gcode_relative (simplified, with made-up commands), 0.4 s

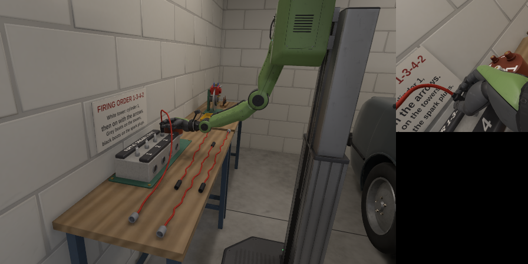R 615 -117 148, 78 61 -17, 62 -79 2, 13, tips 19 33 124, 24 61 126, 6 61 126, -10 43 56. Base. Camera 149 983 516, 23 -92 -32, -97 -26 3

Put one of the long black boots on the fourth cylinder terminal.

G91 G1 X2.4 Y-2.0 Z15.6 A0.0 B0.0 C0.0 S0.0
